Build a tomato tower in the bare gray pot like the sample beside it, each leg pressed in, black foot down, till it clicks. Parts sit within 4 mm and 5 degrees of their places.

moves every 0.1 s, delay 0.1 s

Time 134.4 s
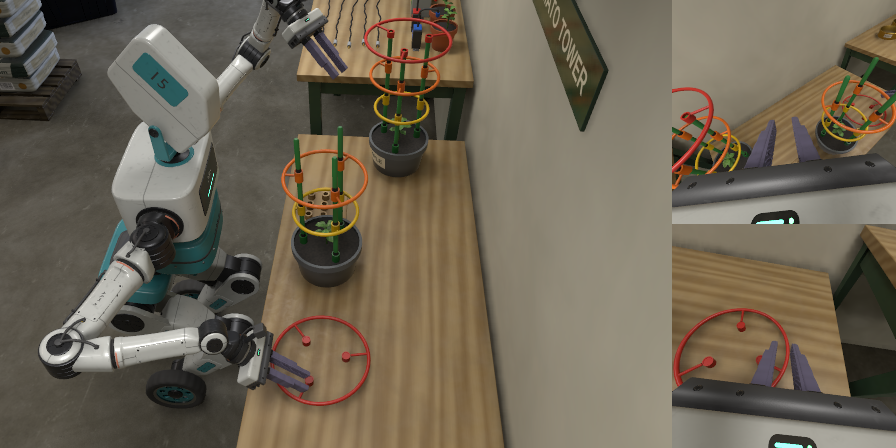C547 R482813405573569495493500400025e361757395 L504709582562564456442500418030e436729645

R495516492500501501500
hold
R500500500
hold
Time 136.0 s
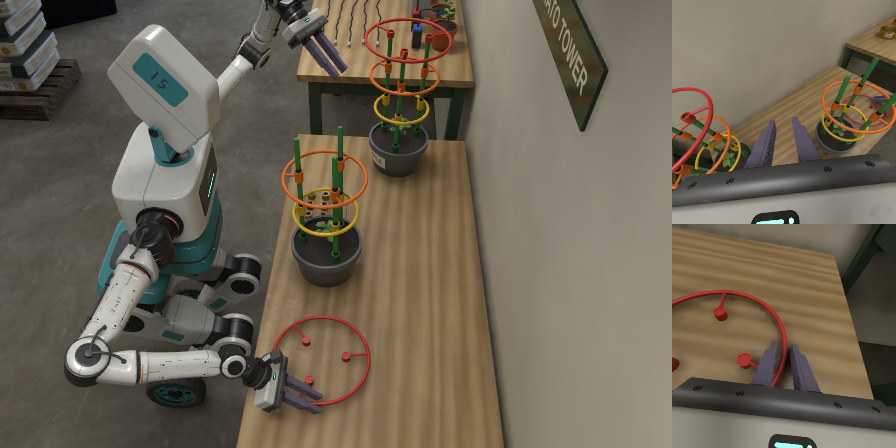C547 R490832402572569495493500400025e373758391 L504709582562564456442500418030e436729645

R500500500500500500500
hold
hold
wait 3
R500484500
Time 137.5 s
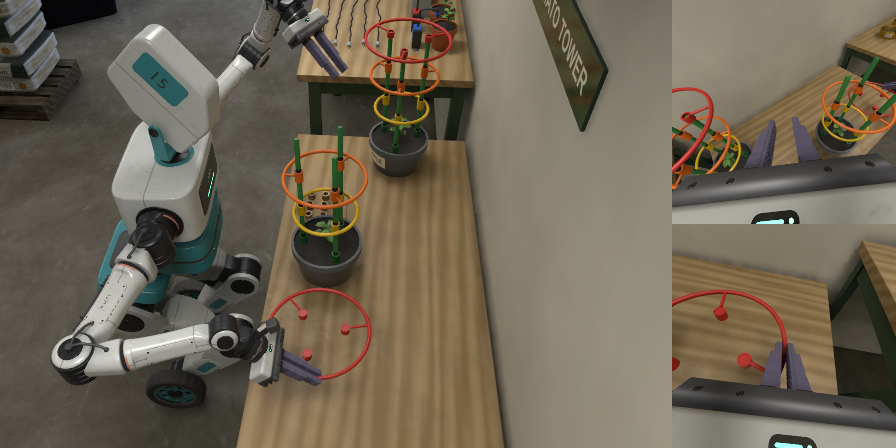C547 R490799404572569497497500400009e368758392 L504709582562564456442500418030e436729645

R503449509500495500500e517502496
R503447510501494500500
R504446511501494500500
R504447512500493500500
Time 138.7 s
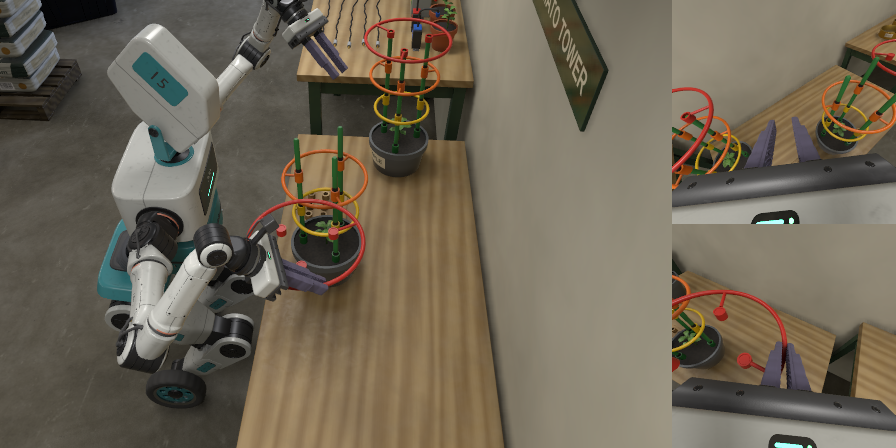C547 R495729420569570520528500404009e408744391 L504709582563564456442500418030e436728645

R509456532500491500500 L500500500
R512462538501491499500
R514467543501491499500
R515475547500491499500
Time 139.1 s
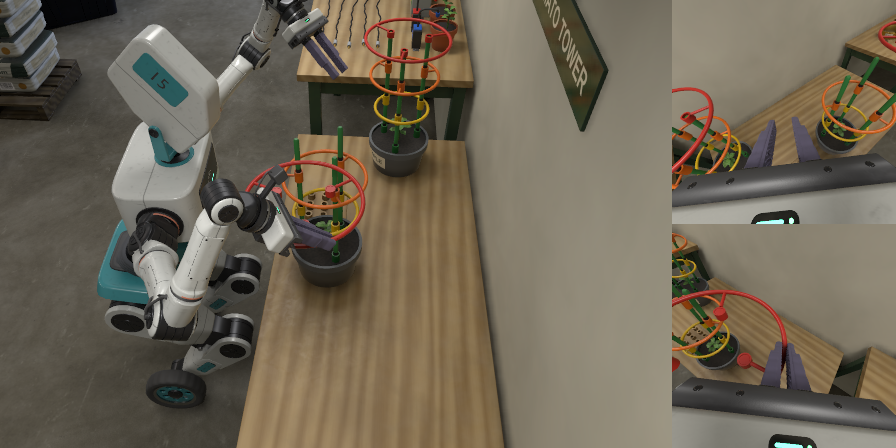C547 R499710434565570529541500409009e422729401 L504709582563564456442500418030e436729645

R515482550500490499500
R516489552500491500500
R517494553501492500500
R517498554501492500500
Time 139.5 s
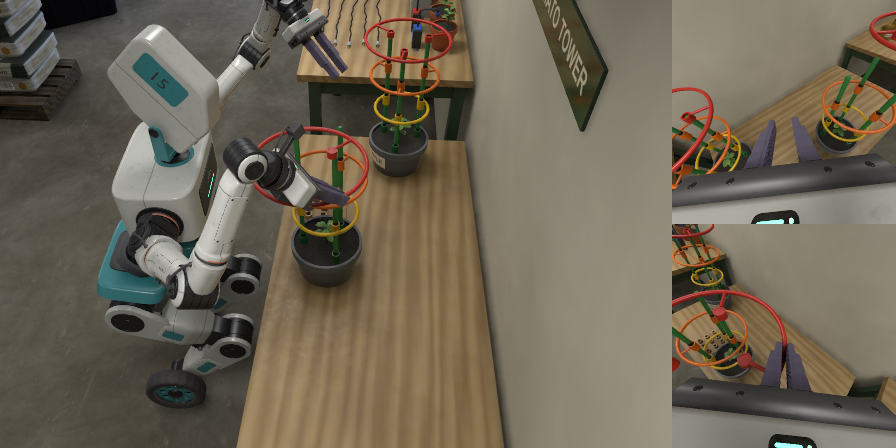C547 R505702456560570538554500416009e433720412 L504709582563564456442500418030e436729645

R516500553501492500500
R516500554500492499500
R516500552500492499500
R514501543501494500500
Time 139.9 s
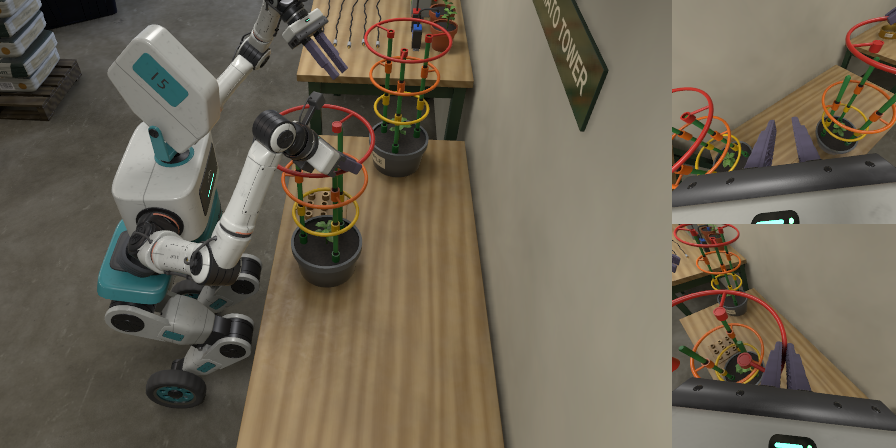C547 R512701480555570545564500423009e442716424 L504709582563564456442500418030e436729645

R510500532501495500500
R505499517
hold
hold
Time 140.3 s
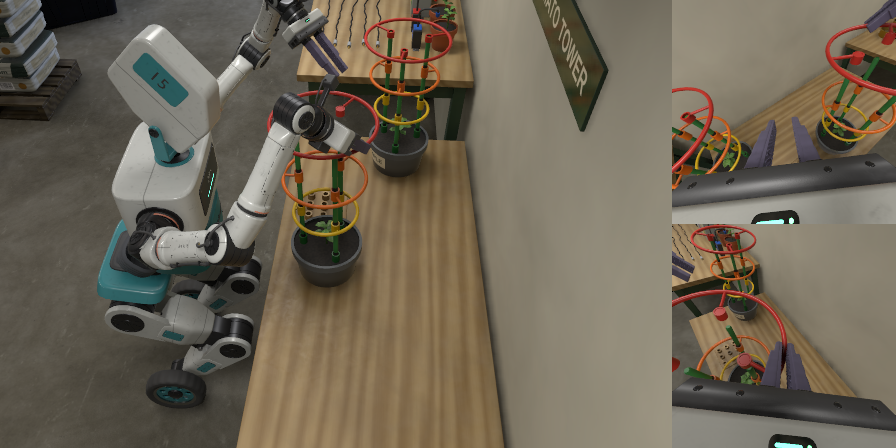C547 R517701494552570549569500428009e447714433 L504709583562564456442500418030e436729645

hold
hold
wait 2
R499500500
hold
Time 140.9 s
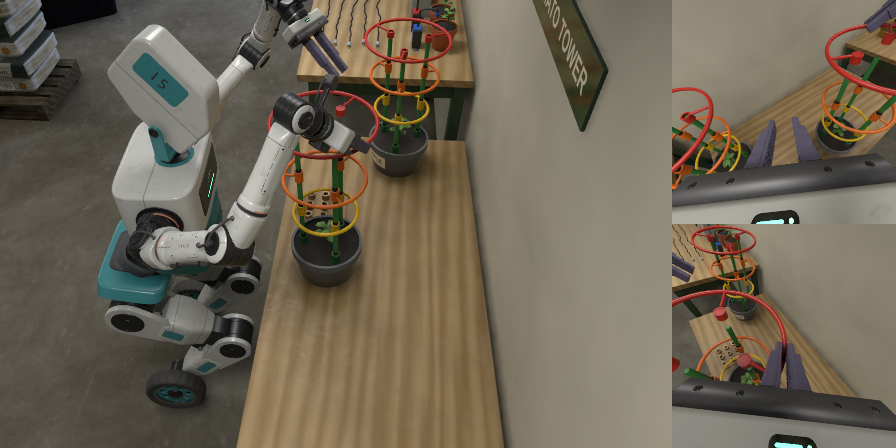C547 R517701494552570549569500428009e447714432 L504709582562564456442500418030e436729645

hold
hold
R500508500
R500516500501500501500e499509488
R500518499
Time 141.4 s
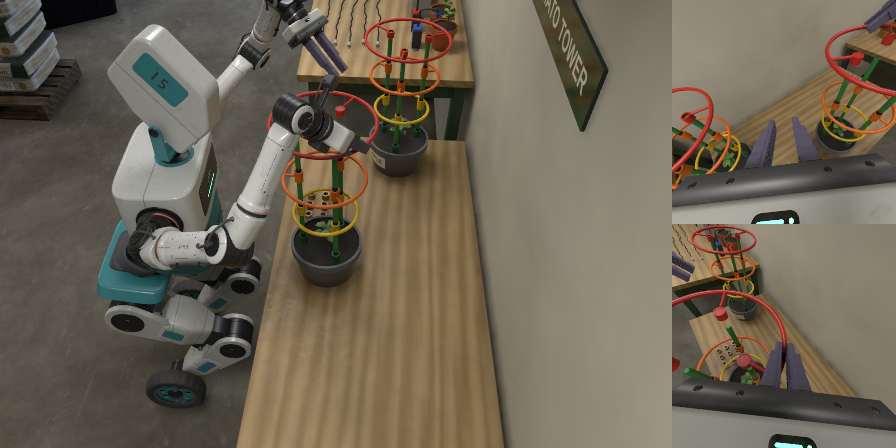C547 R516703494552570549569500428009e447715431 L504709583562564456442500418030e436729645

R499514499
R499511500
R500510500
R500510500
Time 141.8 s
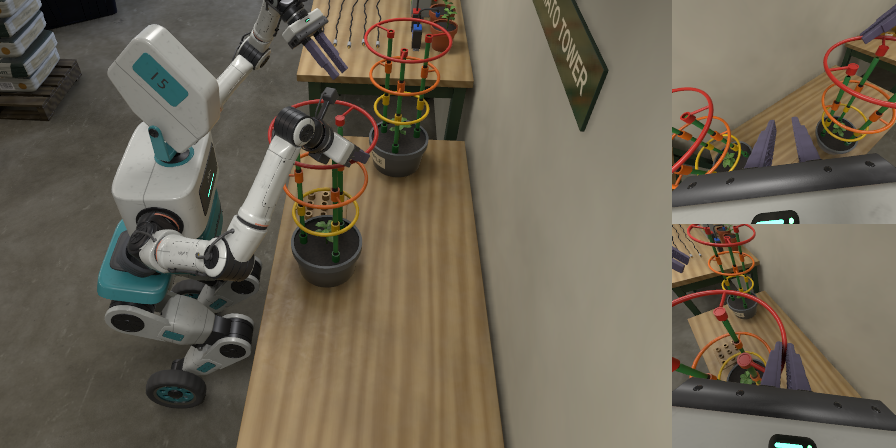C547 R516709494552570550569501428009e447720427 L504709582562564456442500418030e436729645

R500509500
R500509500
R500509500
hold
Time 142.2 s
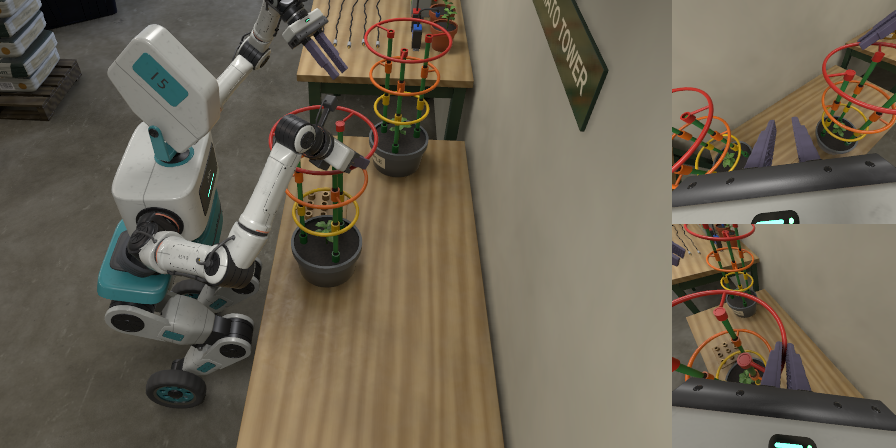C547 R517713494552570550569501428009e447722424 L504709582562564456442500418030e436729645

hold
hold
R500501500499500500516
hold
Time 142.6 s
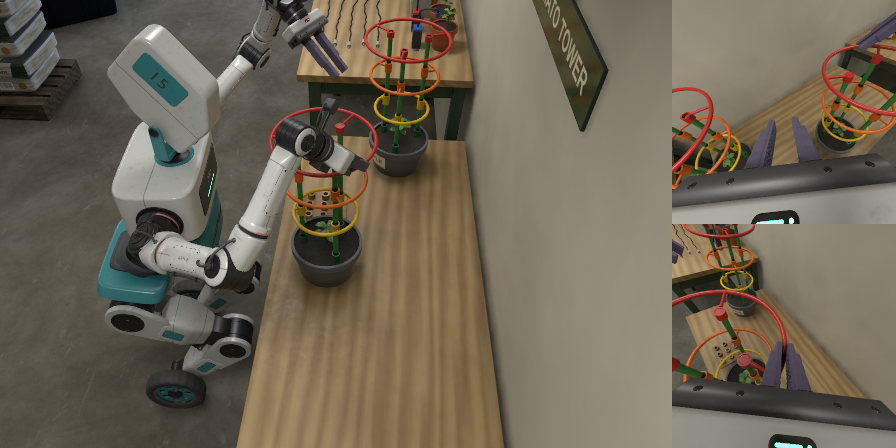C547 R517715494552570550569501428009e447723424 L504709582562564456442500418030e436729645

R500501500500500500500
R500501500
hold
hold
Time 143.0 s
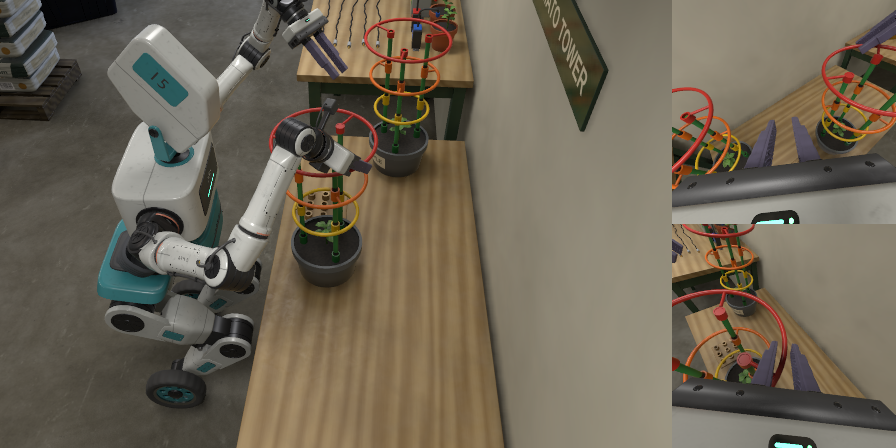C547 R516715494552570550569501428025e447723424 L504709582562564456442500418030e436729645

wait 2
R495487495
R491475489
R491471480500502500500
R496474471500505499500
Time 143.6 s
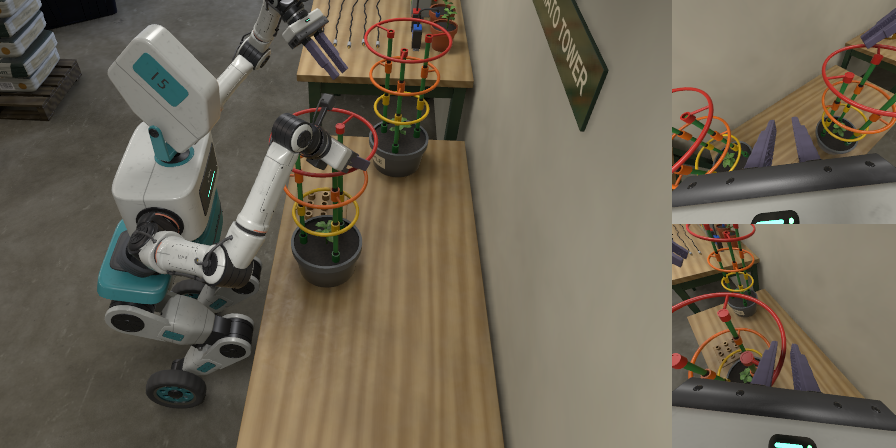C547 R514709492552570550569501428025e446720424 L504709582562564456442500418030e436729645

R504482460501508498500
R511490452501510498540
R514494449501511498540
R514494449501511498540
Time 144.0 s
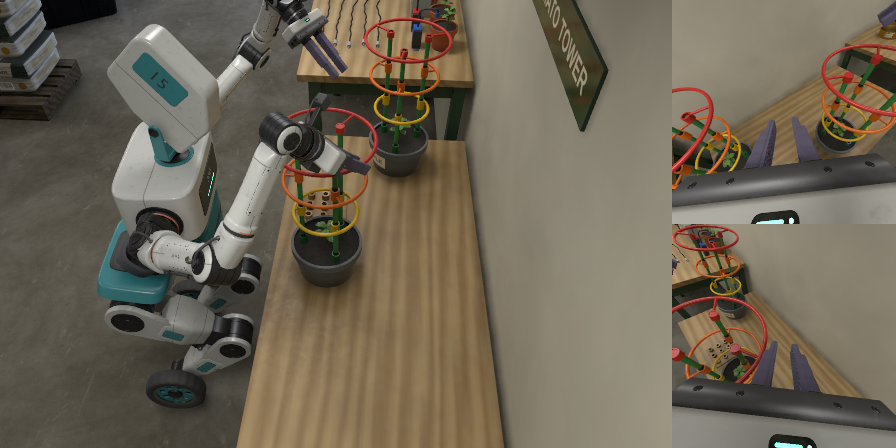C547 R516701475558568545561500421025e441717422 L504709582562564456442500418030e436729645

R513495449501511498540
R513495452501511498520
R511495461501509498500
R508497472501507498500
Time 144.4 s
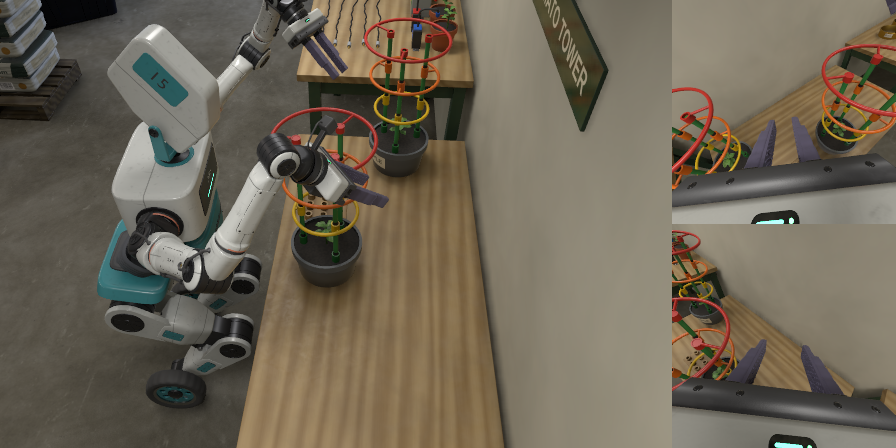C547 R522699453566566536547500412065e438718418 L504709582562564456442500418030e436729645

R504499484
hold
hold
hold
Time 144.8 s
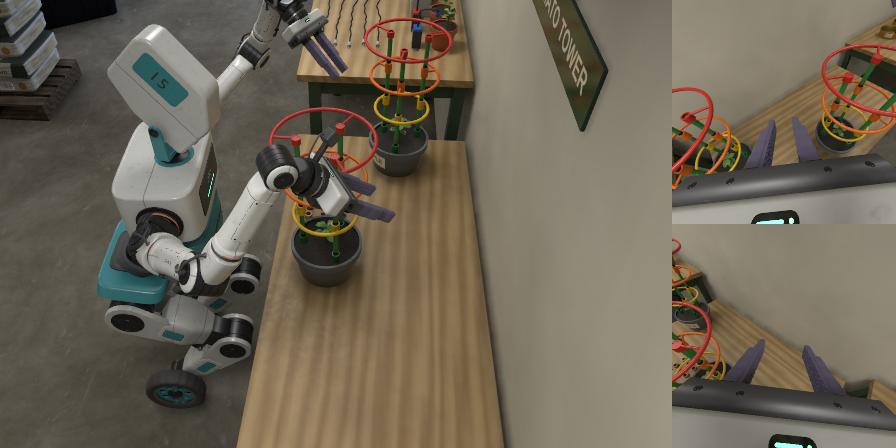C547 R524698445570564533542501409070e436718416 L504709582562564456442500418030e436729645

hold
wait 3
R501500501
hold
hold
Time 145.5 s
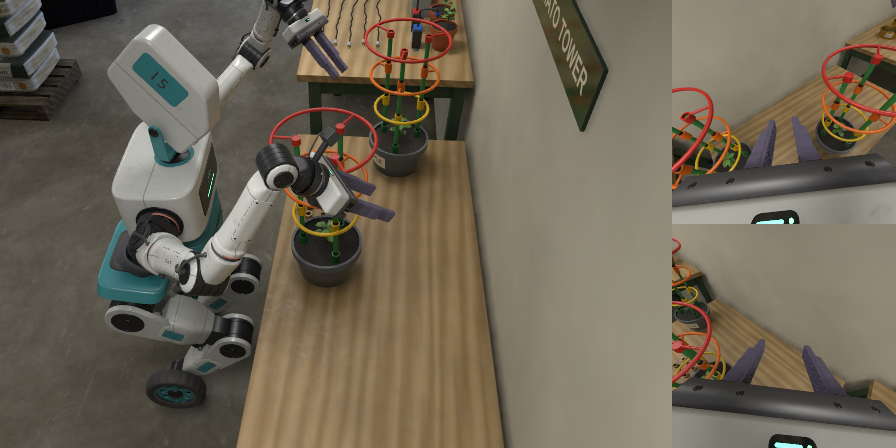C547 R524698446570564532542500409070e437718417 L504709582562564456442500418030e436729645

hold
hold
hold
hold
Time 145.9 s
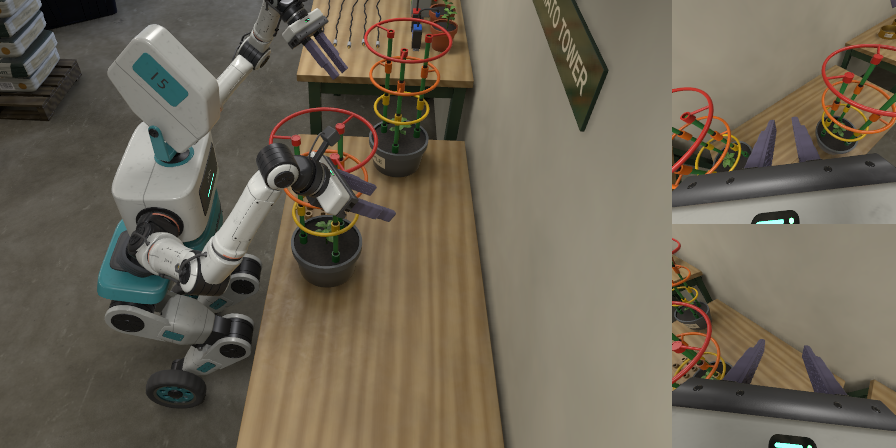C547 R524698446570564532542500409070e437718417 L504709582562564456442500418030e436729645

hold
hold
hold
hold
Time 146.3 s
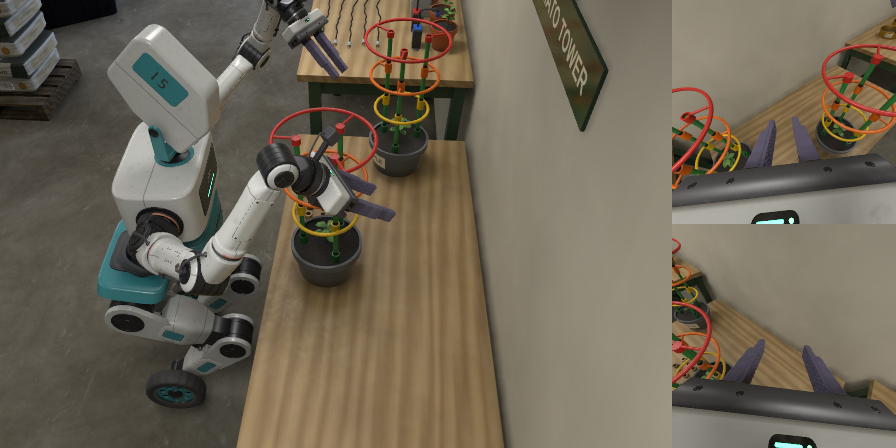C547 R524698446570564532542500409070e437718417 L504709582562564456442500418030e436729645

done
